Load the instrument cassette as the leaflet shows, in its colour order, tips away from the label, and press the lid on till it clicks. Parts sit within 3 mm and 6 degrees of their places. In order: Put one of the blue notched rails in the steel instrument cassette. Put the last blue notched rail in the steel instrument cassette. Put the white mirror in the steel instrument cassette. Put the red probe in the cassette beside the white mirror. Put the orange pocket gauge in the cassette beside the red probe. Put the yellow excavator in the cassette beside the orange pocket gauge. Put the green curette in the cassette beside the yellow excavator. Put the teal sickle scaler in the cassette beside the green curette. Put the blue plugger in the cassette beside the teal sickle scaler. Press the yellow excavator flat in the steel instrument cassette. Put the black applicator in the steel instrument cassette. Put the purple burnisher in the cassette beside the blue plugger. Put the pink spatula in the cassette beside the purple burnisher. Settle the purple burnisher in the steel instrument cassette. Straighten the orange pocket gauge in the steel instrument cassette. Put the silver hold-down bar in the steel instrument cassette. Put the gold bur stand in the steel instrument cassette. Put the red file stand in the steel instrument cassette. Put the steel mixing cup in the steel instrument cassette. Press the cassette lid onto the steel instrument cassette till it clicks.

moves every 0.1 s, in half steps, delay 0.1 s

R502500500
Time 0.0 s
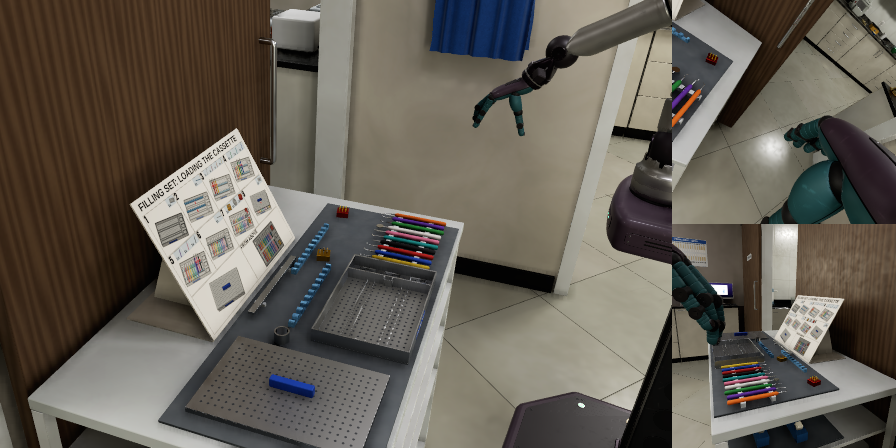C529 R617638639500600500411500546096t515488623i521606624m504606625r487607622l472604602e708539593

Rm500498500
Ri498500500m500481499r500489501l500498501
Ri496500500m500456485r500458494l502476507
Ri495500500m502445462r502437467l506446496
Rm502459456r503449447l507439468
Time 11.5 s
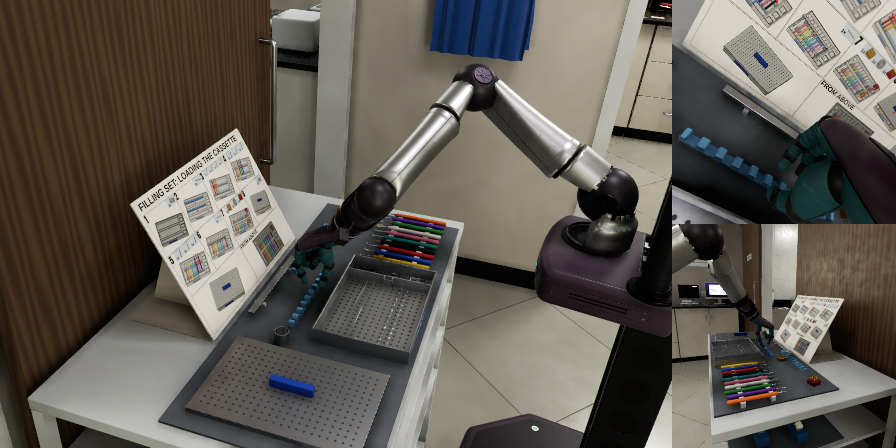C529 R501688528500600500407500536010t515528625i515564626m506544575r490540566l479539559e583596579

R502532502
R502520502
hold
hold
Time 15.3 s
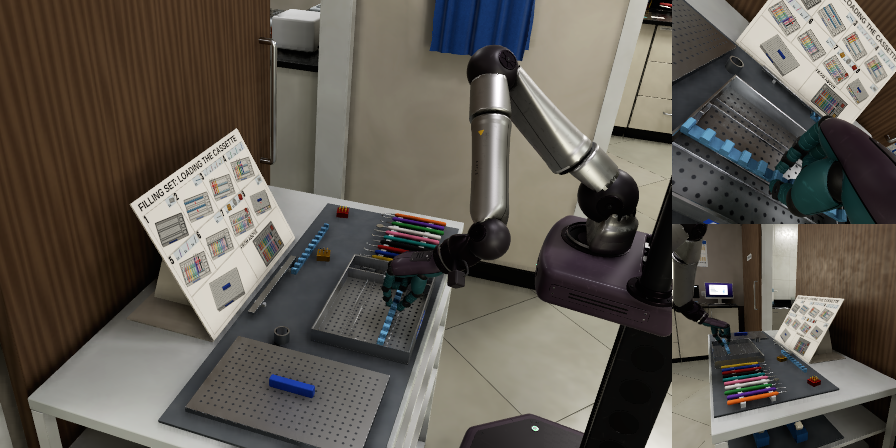C529 R543686509482598511408479533000t515536624i516558625m507545563r490543556l478542551e586582562

R503522504497500505500
R503516504496500503500
hold
R502500502
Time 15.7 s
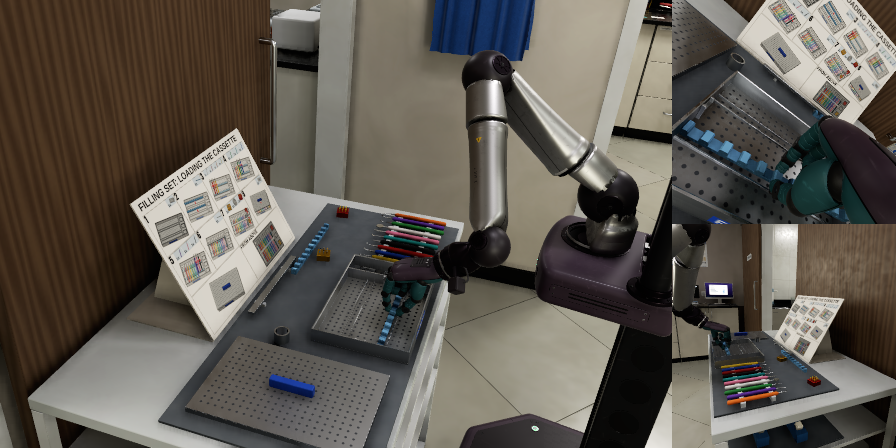C529 R543689509480598509408478534000t515536624i516558625m507545563r490543556l478542551e584584562

hold
hold
R500502500500500498500
R500504500499500496500e495510507
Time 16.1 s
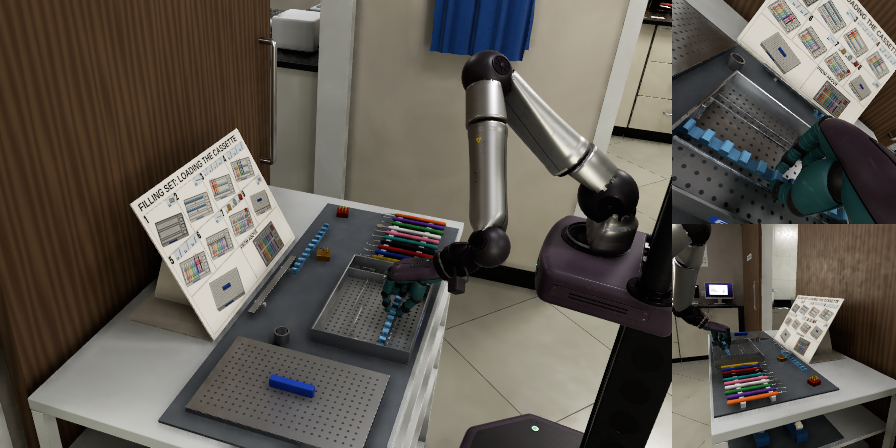C529 R543689509480598509408478534000t515536624i516558625m507545563r490543556l478542551e584585562

R500506502
R502506502
R506506499
R510504498500502498500
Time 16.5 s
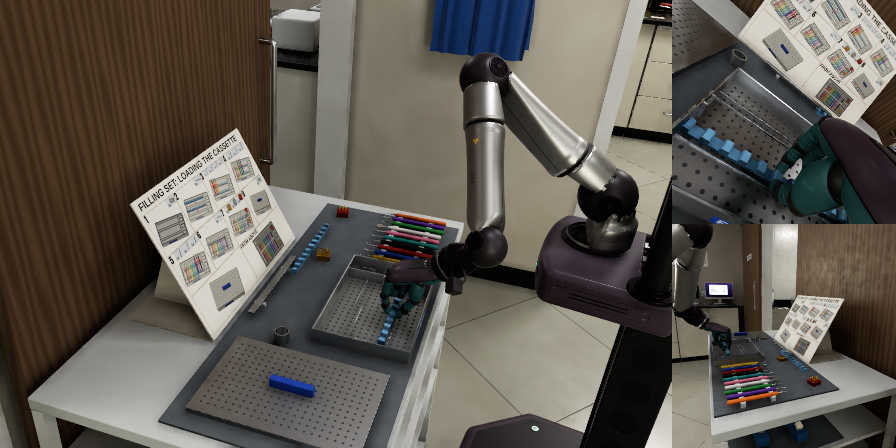C529 R543691509482598509408480534000t515536624i516558625m507545563r490543556l478542551e583586562

R508502499498502488500
R502500502494500479500
R498498502495500481500
hold
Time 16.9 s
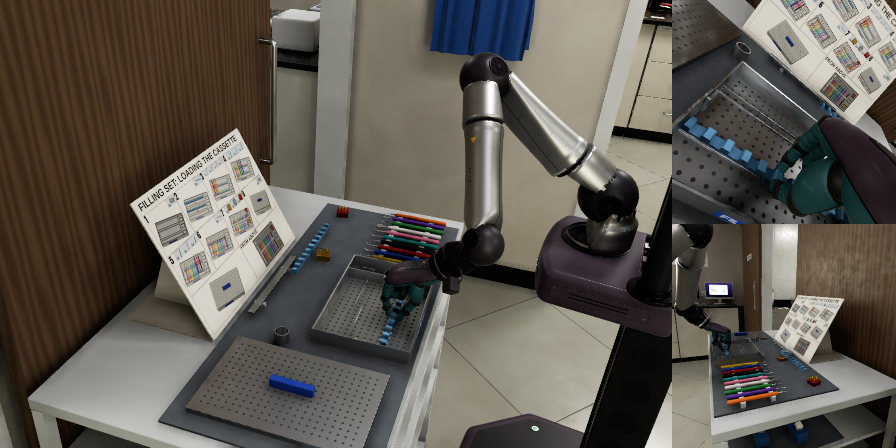C529 R543691509491599507407489535000t515537624i516559625m507545563r490543556l478542551e584586565

R502498500
hold
hold
Rt501509497i502490496
Rt500503499i500497499
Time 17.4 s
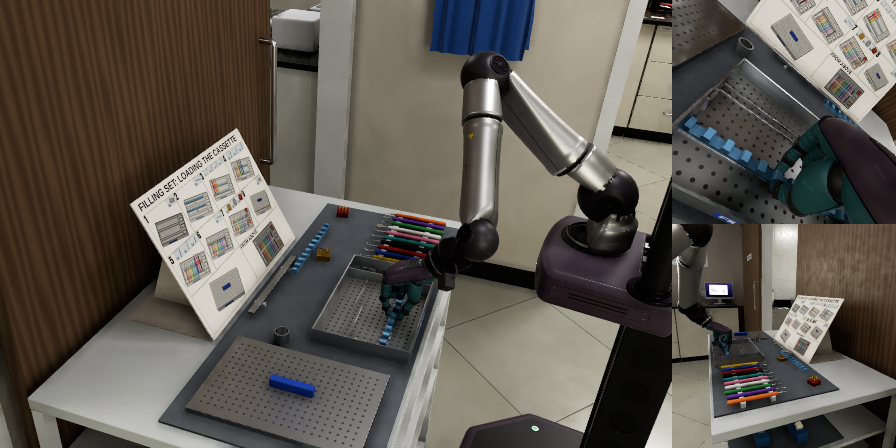C529 R543691509492599507407490535000t515537624i516559626m507545563r490543556l478542551e584586565

Rt500499500i500501500
Rt500497500i499503500
Rt500495500i499505500
Rt500493500i499506500m500498503r500498503l500499504
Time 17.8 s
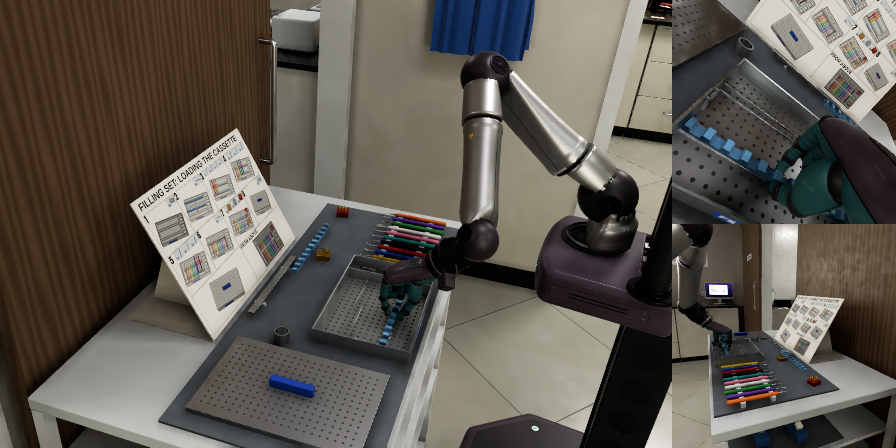C529 R543691509492599507407491535004t515534624i515561626m507545563r490543556l478542551e584586565

Rt500495500i500504500m500499504r500499503l500499503
Ri500501500m500499508r500498506l501498506
Ri500499500r500499503l500499503
Rm500500503r500500502l500500503
